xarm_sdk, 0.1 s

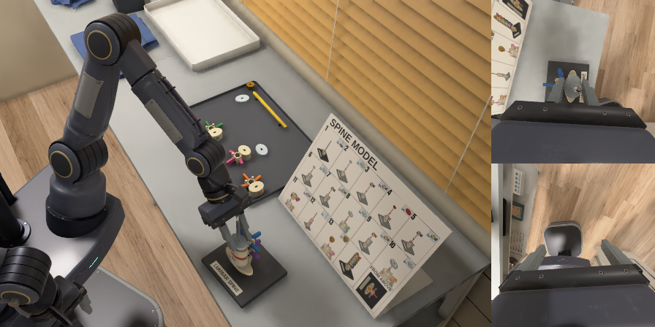R 370 -152 1042, 0 0 -100, 0 -100 0, 110. L 498 246 936, 47 -16 -87, -33 -95 0, 34. Base. Camera 866 -298 1981, -35 55 -76, 85 53 -1
right.set_servo_cartesian([369.5, -151.8, 1042.4, 179.9, 0.1, 0.0])
right.set_gripper_position(850)
left.set_servo_cartesian([498.5, 246.1, 936.4, 180.0, -30.1, -19.0])
left.set_gripper_position(262)
base.move(0.0, 0.0, 0.0)

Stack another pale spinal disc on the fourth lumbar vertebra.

right.set_servo_cartesian([369.4, -151.8, 1042.4, 179.9, 0.0, 0.0])
left.set_servo_cartesian([498.9, 247.0, 931.7, 180.1, -30.0, -19.1])
left.set_gripper_position(386)
base.move(0.0, 0.1, 0.0)
